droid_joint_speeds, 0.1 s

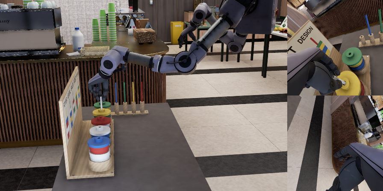R joints 15 32 132 -164 115 -171, 420 -300 335, -12 -29 -95, 99 -8 -10, 96, tips 15 -12 123, 26 105 124, 5 106 125, -16 106 122, -40 102 103. L joints 32 26 68 41 -70 -31, 618 443 188, 0 0 -100, -94 34 0, 12, tips 15 -32 124, 21 -58 126, 5 -60 125, -11 -40 64, -27 -37 58. Torso joints 594. Base. Camera -201 1726 670, 40 -86 -30, -91 -42 -2

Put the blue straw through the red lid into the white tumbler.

[0.00, 0.00, 0.00, 0.00, 0.00, 0.00, 0.00, 0.000, 0.000, 0.000, 0.000, 0.000, 0.000, 0.000, 0.000, 0.000, 0.000, 0.000, 0.000, 0.000, 0.000, 0.000, 0.00, 0.00, 0.00, 0.00, 0.00, 0.00, 0.75, 0.000, -0.012, 0.000, 0.000, 0.000, 0.000, 0.000, 0.000, 0.000, 0.000, 0.000, 0.000, 0.000, 0.000, 0.000, 0.000, 0.000, 0.000, 0.00]
